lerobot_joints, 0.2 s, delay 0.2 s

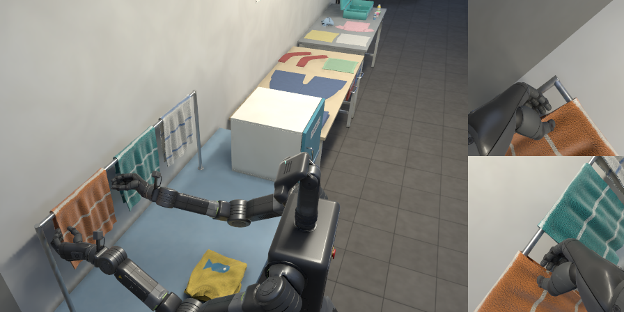R joints 54 5 -29 72 -28 -44 138, 752 -101 450, 86 51 0, 51 -86 0, 18, tips 15 30 124, 21 63 126, 4 63 125, -12 64 122, -27 66 110. L joints 52 6 -12 68 1 -29 102, 773 170 449, 77 -64 0, -64 -77 0, 18, tips 15 -30 124, 21 -64 125, 4 -64 125, -12 -64 122, -28 -66 109. Torso joints 392. Base. Camera -108 883 1439, 28 -77 -58, -94 -34 -2
{"right_j1.pos": 53.5, "right_j2.pos": 4.5, "right_j3.pos": -29.3, "right_j4.pos": 72.1, "right_j5.pos": -28.3, "right_j6.pos": -44.4, "right_j7.pos": 138.5, "right_grip.pos": 19, "right_thumb_x.pos": 15.0, "right_thumb_y.pos": 30.2, "right_thumb_z.pos": 124.5, "right_index_x.pos": 21.0, "right_index_y.pos": 63.5, "right_index_z.pos": 125.6, "right_middle_x.pos": 4.2, "right_middle_y.pos": 63.2, "right_middle_z.pos": 124.9, "right_ring_x.pos": -12.4, "right_ring_y.pos": 64.0, "right_ring_z.pos": 121.7, "right_little_x.pos": -27.3, "right_little_y.pos": 65.7, "right_little_z.pos": 109.5, "left_j1.pos": 52.4, "left_j2.pos": 6.1, "left_j3.pos": -11.6, "left_j4.pos": 67.6, "left_j5.pos": 0.8, "left_j6.pos": -28.9, "left_j7.pos": 101.9, "left_grip.pos": 19, "left_thumb_x.pos": 15.2, "left_thumb_y.pos": -30.5, "left_thumb_z.pos": 124.4, "left_index_x.pos": 20.9, "left_index_y.pos": -63.6, "left_index_z.pos": 125.1, "left_middle_x.pos": 4.1, "left_middle_y.pos": -63.8, "left_middle_z.pos": 125.0, "left_ring_x.pos": -12.4, "left_ring_y.pos": -64.0, "left_ring_z.pos": 121.7, "left_little_x.pos": -27.6, "left_little_y.pos": -66.3, "left_little_z.pos": 109.5, "t1.pos": 392.3, "forward.pos": 0.0, "left.pos": 0.0, "turn_left.pos": 0.0}

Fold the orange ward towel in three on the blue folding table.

{"right_j1.pos": 54.9, "right_j2.pos": 3.7, "right_j3.pos": -29.0, "right_j4.pos": 68.8, "right_j5.pos": -29.0, "right_j6.pos": -42.7, "right_j7.pos": 139.2, "right_grip.pos": 19, "right_thumb_x.pos": 15.2, "right_thumb_y.pos": 30.6, "right_thumb_z.pos": 124.7, "right_index_x.pos": 21.0, "right_index_y.pos": 62.8, "right_index_z.pos": 125.9, "right_middle_x.pos": 4.2, "right_middle_y.pos": 64.0, "right_middle_z.pos": 125.0, "right_ring_x.pos": -12.4, "right_ring_y.pos": 64.3, "right_ring_z.pos": 121.8, "right_little_x.pos": -27.2, "right_little_y.pos": 66.0, "right_little_z.pos": 109.5, "left_j1.pos": 54.3, "left_j2.pos": 5.5, "left_j3.pos": -11.6, "left_j4.pos": 63.9, "left_j5.pos": 0.7, "left_j6.pos": -27.1, "left_j7.pos": 101.7, "left_grip.pos": 19, "left_thumb_x.pos": 15.3, "left_thumb_y.pos": -30.1, "left_thumb_z.pos": 124.5, "left_index_x.pos": 20.9, "left_index_y.pos": -63.7, "left_index_z.pos": 124.8, "left_middle_x.pos": 4.1, "left_middle_y.pos": -64.5, "left_middle_z.pos": 125.0, "left_ring_x.pos": -12.5, "left_ring_y.pos": -64.4, "left_ring_z.pos": 121.7, "left_little_x.pos": -27.5, "left_little_y.pos": -66.6, "left_little_z.pos": 109.5, "t1.pos": 392.3, "forward.pos": 0.0, "left.pos": 0.0, "turn_left.pos": 0.0}
